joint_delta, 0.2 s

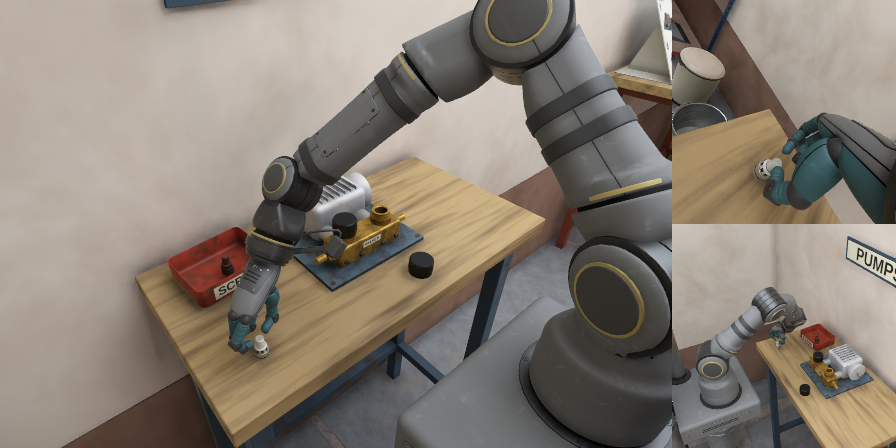R joints 18 44 45 107 17 41 -105, 386 235 853, -2 6 -100, -32 95 6, 10, tips 14 23 90, 14 56 92, 5 36 62. Torso joints 535. Base. Camera 15 385 1325, 64 -50 -59, -62 -78 -1

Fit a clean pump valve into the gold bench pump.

R496516494500495487493501t500500500i500500500m500500500
